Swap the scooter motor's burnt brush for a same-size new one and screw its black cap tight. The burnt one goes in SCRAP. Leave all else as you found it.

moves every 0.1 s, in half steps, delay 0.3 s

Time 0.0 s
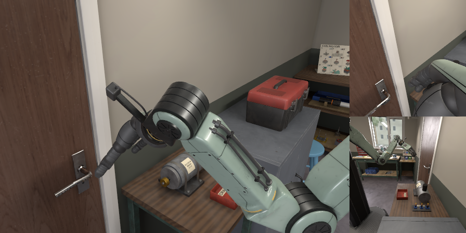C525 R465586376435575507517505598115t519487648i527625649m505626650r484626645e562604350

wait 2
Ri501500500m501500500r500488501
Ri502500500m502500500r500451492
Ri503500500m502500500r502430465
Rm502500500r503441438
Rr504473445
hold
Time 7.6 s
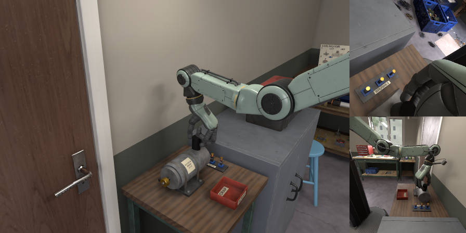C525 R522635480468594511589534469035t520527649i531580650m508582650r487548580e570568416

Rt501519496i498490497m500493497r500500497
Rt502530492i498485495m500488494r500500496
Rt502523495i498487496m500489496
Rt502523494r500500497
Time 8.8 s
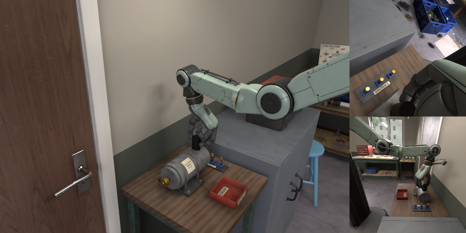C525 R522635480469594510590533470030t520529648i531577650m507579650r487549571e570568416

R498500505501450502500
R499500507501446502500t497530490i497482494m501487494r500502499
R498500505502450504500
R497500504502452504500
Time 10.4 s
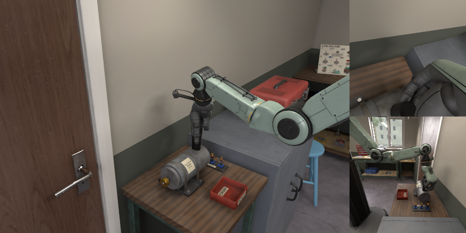C525 R521635481500594467505533594031t518529648i531577650m508580650r487552568e580582408

R496502491496424502500t502518496i498490497
R495502489496424500500
R497502488496424500500
R499502489496424500500t503518496
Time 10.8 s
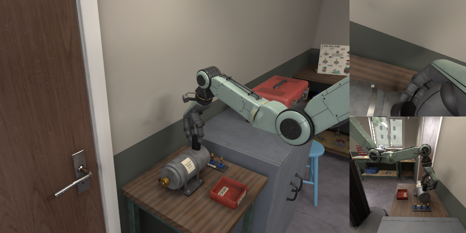C525 R521635481518594472452533581031t518529648i531577650m507580649r487552568e583583409

R499502489495426498500
R499502489495426498500
R501502488495424498500
R503502488496422497500
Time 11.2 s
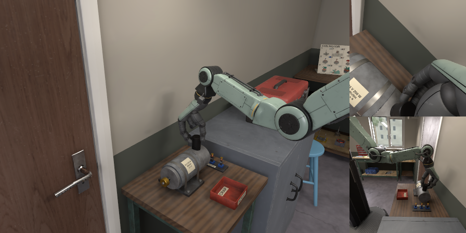C525 R520635480531594487415533541031t518529648i531577650m507580649r487552568e583581412

R506502488496420497500
R506502490496420497500
R507502492498422496500
R507502492498422496500
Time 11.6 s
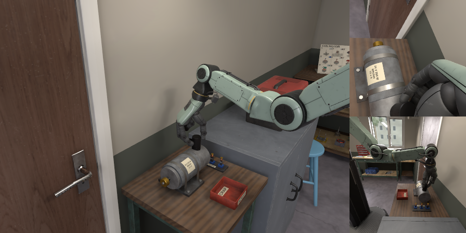C525 R520635480533594507407534486031t519528648i531577650m507579649r487552568e581576416

R508502494498420496500
R507502497498422496500t502520495
R507502497500422496500
R508502498501420497500
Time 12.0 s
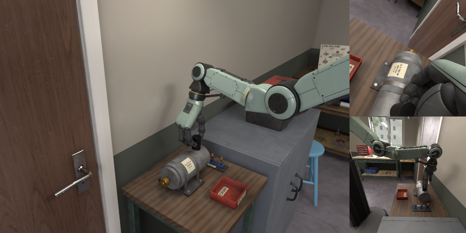C525 R521635479523594524432534435031t519528649i531577650m507579649r487552568e577570421

R506500499501422497500t502519495
R504500500501432497500t501509498i499495499m500496499
R503502501501446497500t499500500i500501500m500501500
R503502501502466499500t499500500
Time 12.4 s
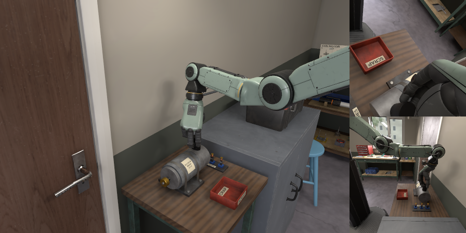C525 R521635479505594533482534407031t519528649i531577650m507579649r487552568e573564423

R501500502502486499500t500499500i500501500
Rm500502500
Rt500499500i500501500m500502500
Rt499496500i500505500m500506500r500499501
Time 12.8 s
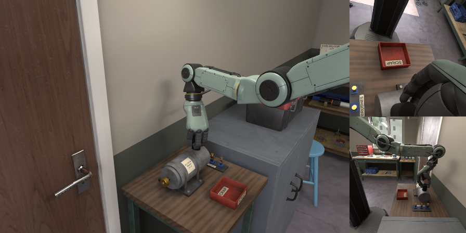C525 R522635479494594533515534407034t519526649i531578650m507580649r487552568e570562423

Ri500509500r500498505
Rt500499500r500497508
R499500498500512500500t500502500i500503500m501502501r500497508
R497498499500530500500r500499506
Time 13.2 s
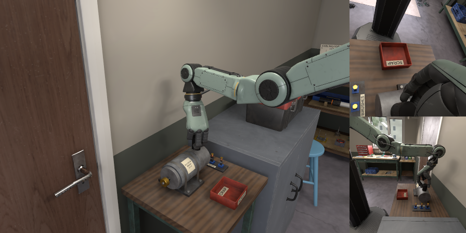C525 R521635479494594533516534407040t519524649i531582650m507584649r487552568e570561423

R496498502502550499500r500500504
R496500502502568499500t500501500
R496500500500578500500
R495498503501580502500
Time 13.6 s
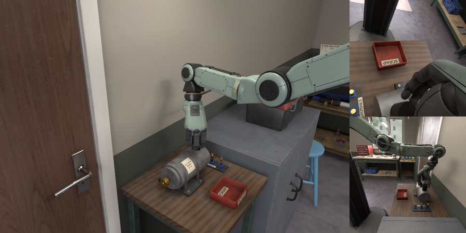C525 R521634479500594534501534406043t519525649i531587650m508587650r487548578e570561423

R495500504501580502500
R497502504501582502500
R497500504501582502500
R497500504500580500500
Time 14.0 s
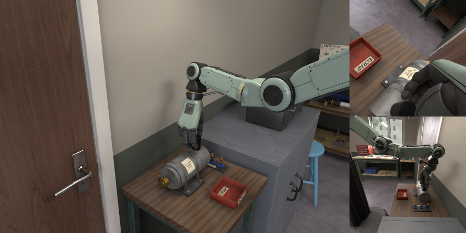C525 R521634479520594529448535422043t519525649i531587650m508587650r487549579e574565423

R497500504500578500500
R500500504501578502500
R502500504501578502500
R500500504500576500500
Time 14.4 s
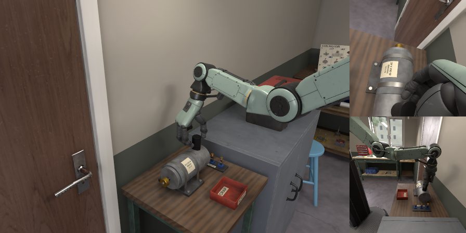C525 R521634480533594512412535468043t519525649i531587650m508587650r487549579e578571420

R501500506500574500500
R503500505500574500500
R502502504502574499500
R502500504502574499500
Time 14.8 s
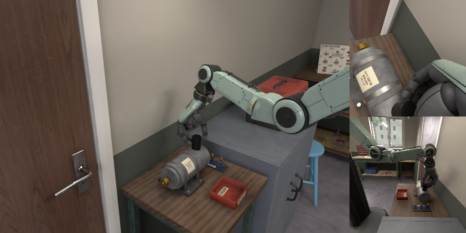C525 R521634480533594491409535523043t519525649i531587650m508587650r487549579e582577415

R503500501500574500500
R504500500500574500500
R505500502500574500500
R504500503500574500500
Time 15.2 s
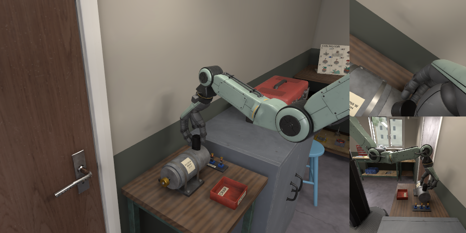C525 R521634480523594475437534569043t519525649i531587650m508587650r487549579e583581411

R504500500499574498500
R504500500501576497500
R504500500502576499500
R504500498500576500500
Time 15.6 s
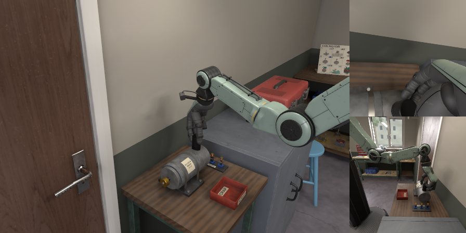C525 R521634480505594466485535593043t519525649i531587650m508587650r487549579e583583408

R504500498500578500500
R504500498500578500500
R503500496499576498500
R505500496499574498500
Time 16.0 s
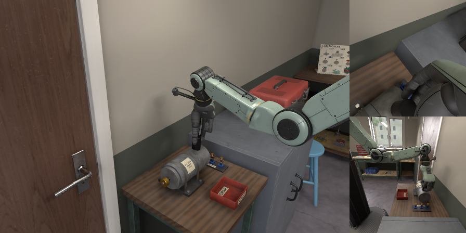C525 R522634480485594469540534585043t519525649i531587650m508587650r487549579e580582407

R503498496500574500500
R502500495500574500500
R500500496500574500500
R500500496500574500500
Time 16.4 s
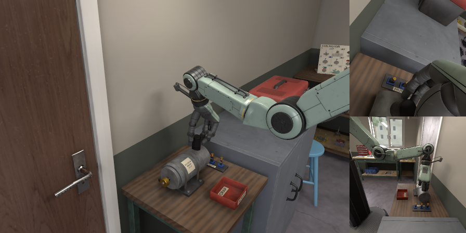C525 R522634480471594483581534548043t519525649i531587650m508587650r487549579e576578409

R501498497499572498500t500502500i500498500m500498500
R501500497497562499500t500505500i500495500m500494500
R501500497500550500500t500505500i500495500
R501498497500528500500t500505500i500494500m500494500
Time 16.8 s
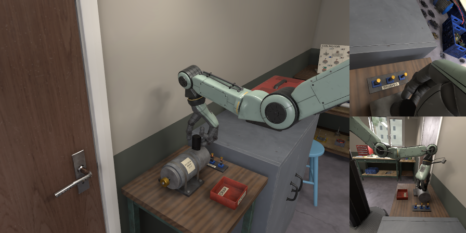C525 R522635480466594502594534497042t519525649i531587650m508587650r487549579e572573413

Rt501504499i499498499m500498499
Rt502516496i499493498m500493497r500500498
R500500500500500500500t503527492i498488496m499489495r500500496
Rt503531490i498486496m499487495
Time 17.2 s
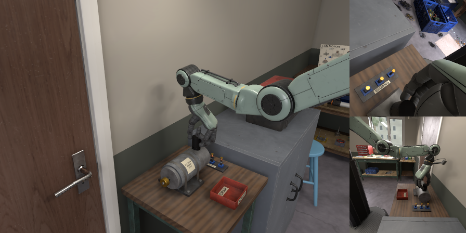C525 R522634480468594512589534469034t519529649i531582650m508581650r487549579e570569416

R501498502501498502500t503531490i498485496m499485494r500500497
R503498501501482502500r500500497
R504498503501464502500t503530491m500486495r500500497
R502498504501446502500t503529491i498487496r500500497
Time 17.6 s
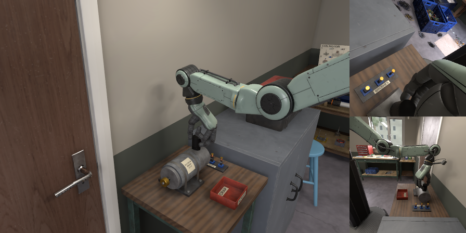C525 R522635480469594511589533469030t519531648i531580649m507580649r487549576e570568416

R500498504501432502500t503527492i498487497m500487496r500501497
R501498506501426502500t503525493i498488497m500488496r500501497
R500500504501424502500t503524493i498488497r500501497
R498500505499426503500t502523494i498489497m500489496
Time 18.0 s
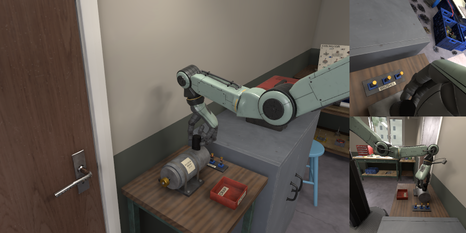C525 R522635480467594500594533499030t519531648i531580649m507580650r487549572e571571414

R495500504499426503500t502521494m500490496r500501498
R495500504501426502500i499490497r499502499
R495500503499424503500t501520495m500491497
R495500503499422503500t501521494m500490496
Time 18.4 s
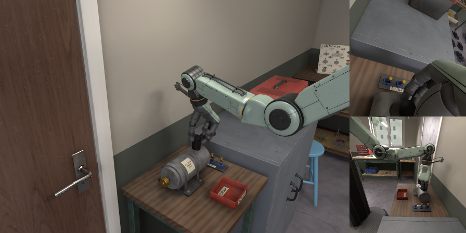C525 R522634480473594481580533550031t519531649i531581650m507580650r487550569e574576410

R494500501499422503500i498489497
R493500499499422503500
R493500499497422504500t502522494i498488497m500489496
R492500497496424502500t502523493m500488496
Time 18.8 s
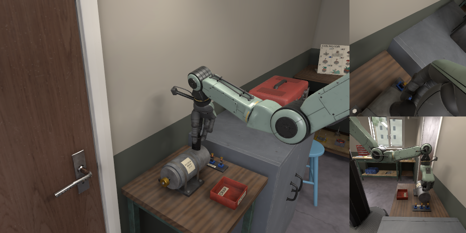C525 R522634480488594469538533586030t519531648i531581650m507580650r486552568e579581408

R492500497498426501500t502524493
R493500494496426502500
R493500494496426502500
R495500494496424502500
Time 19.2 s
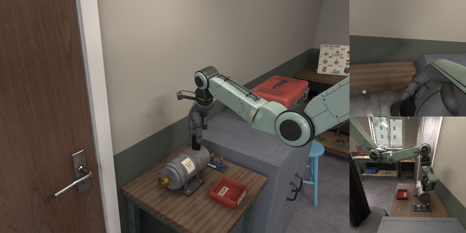C525 R522634481508594467483533593030t518531648i531581650m507580650r486552568e582583408

R494500492496424500500
R496500491497426499500
R496500491497426499500
R498500490495426498500t503523494
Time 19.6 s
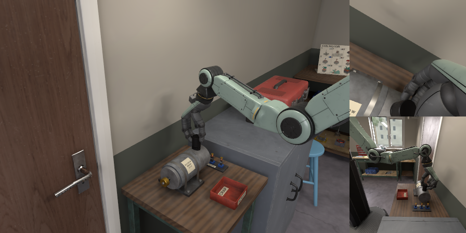C525 R521634481524594477434533568030t518531648i531581650m507580650r486552568e584582410

R498500490495424498500
R499500489496424497500
R501500488496422497500
R502500490496422497500t504522494i499490497m501490496
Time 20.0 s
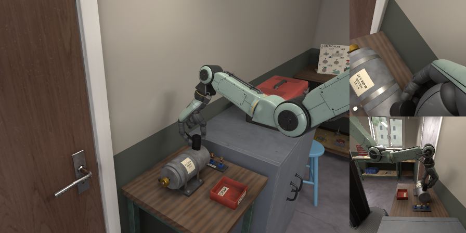C525 R521634481533594494408533521030t517531648i531580650m507580650r486552568e583579414

R504500489498422496500
R504500489498420496500
R506498490498420496500
R506498490498418496500
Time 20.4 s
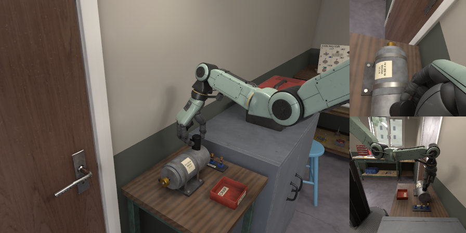C525 R521634480531594514412533466030t518530649i531580649m507580650r486552568e580573418

R507498492498418496500
R508498494500418496500
R508498494500418496500
R509498496501426497500t502514497i499494499m500494498
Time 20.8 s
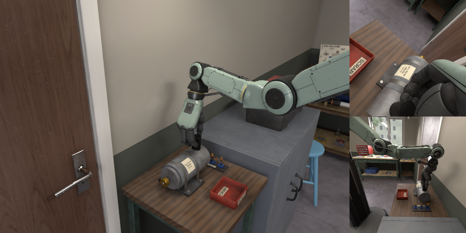C525 R521634480517594529449534421030t518530649i531580649m508580649r486552568e575567422

R507498497501440497500t500503500i500499500m500499500
R505498497501458497500t500499500i500501500m500501500
R504500498501480497500
R504500498i500501500m500502500
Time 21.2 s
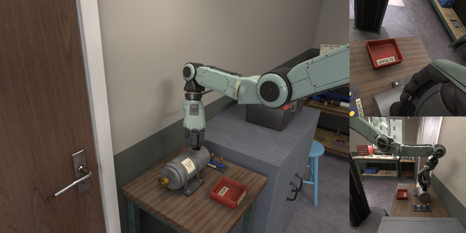C525 R521634480498594534502534406031t518530649i531580650m508580649r486552568e571562423

Rt500500499i500501500m500502500
Rt500497499i500504500m500505500
R500498500500508500500m500504500
R497498499500524500500t500497500
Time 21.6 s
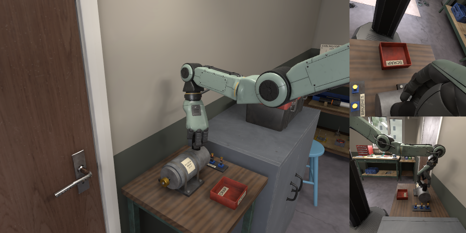C525 R521634479494594534516534407035t518527649i531581650m508581650r486552568e570562423

R497500499500546500500t501499500m500501500r500499502
R496500502500566500500t501500500i500501500m500501500r501497507
R495500503500576500500t501501500r501497508
R495500503501580502500i499501500r500498508
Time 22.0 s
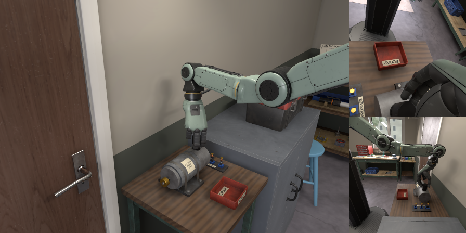C525 R521634479499594534503534406042t518524648i531585650m508585650r486552568e570561423

R496500502501582502500
R497500504500582500500r500500503
R495500504500580500500r500500502
R497500504500580500500
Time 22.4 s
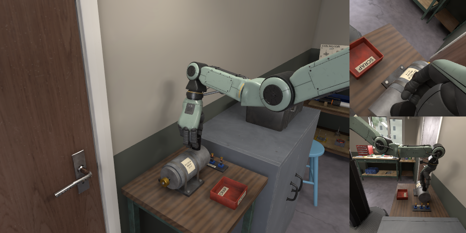C525 R521634479519594529450534421042t519525648i531586650m508586650r486548577e574565423

R498500505503578501500r500500501
R500500504503576501500
R500500504500578500500
R500500504500578500500
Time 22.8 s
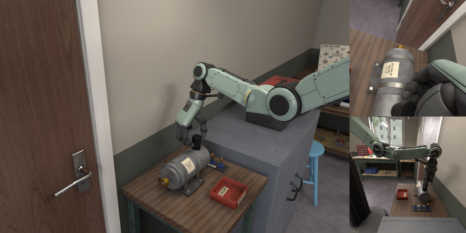C525 R521634480532594512413535465042t519525648i530586650m508586650r486548579e578571420

R500500504500576500500
R502502504500574500500
R503500505502574499500
R504500503502574499500
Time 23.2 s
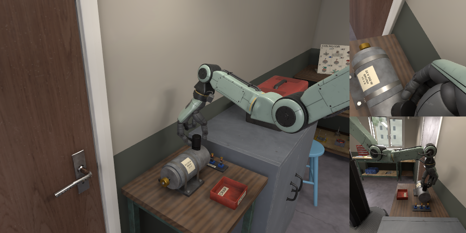C525 R521634480534594492409535521042t519525648i530586650m508586650r486548580e582577415

R504498503500574500500
R504500503500574500500
R504500503502574499500
R503500501502574499500
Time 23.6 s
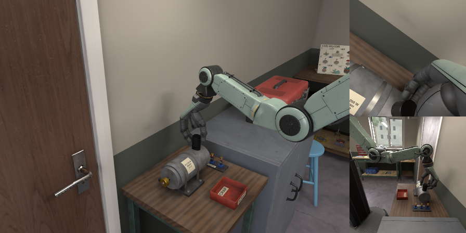C525 R521634480524594475435535567042t519525648i530586650m508586650r486548580e583581411

R504500500500574500500
R504502500500574500500
R504502500500576500500
R504500498500578500500
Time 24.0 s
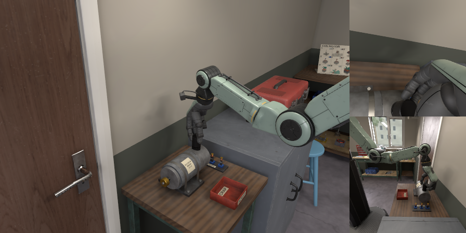C525 R521634480506594466482534592042t519525648i530586650m508586650r486548580e583583408

R505498497499578498500
R504498498499578498500
R503500496500576500500
R503500496500574500500
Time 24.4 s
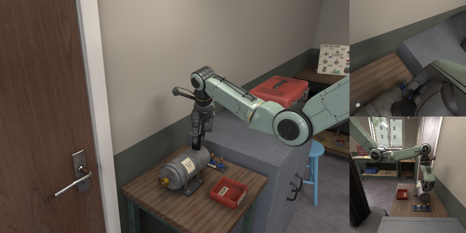C525 R522634480486594469537534586042t519525648i530586650m508586650r486548580e580582407

R503498496500574500500
R503500496499574498500
R503500496499574498500
R500500496500574500500
